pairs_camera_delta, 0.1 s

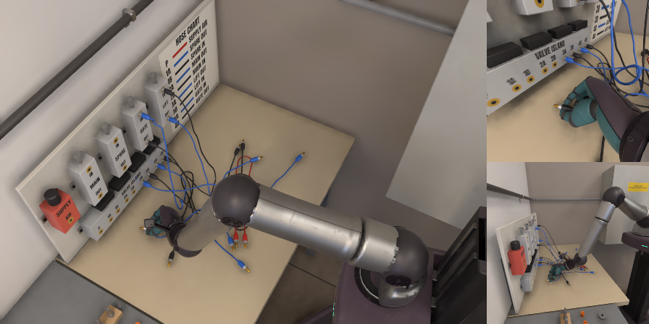R -271 190 1435, -64 41 65, 8 -80 59, 4, tips 16 33 124, 16 60 126, 6 44 74, -10 40 66, -22 39 59. Base. Camera 1280, 0 -59 -80

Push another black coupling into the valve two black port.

position x=+0 y=+3 z=+1 rotation rx=-0.2 ry=-0.1 rz=-0.3 grip=-4 thumb thumb_x=-1 thumb_y=+3 thumb_z=+0 index index_x=+0 index_y=-5 index_z=+0 middle middle_x=+0 middle_y=+0 middle_z=+0 ring ring_x=+0 ring_y=+0 ring_z=+0 little little_x=+0 little_y=+0 little_z=+0
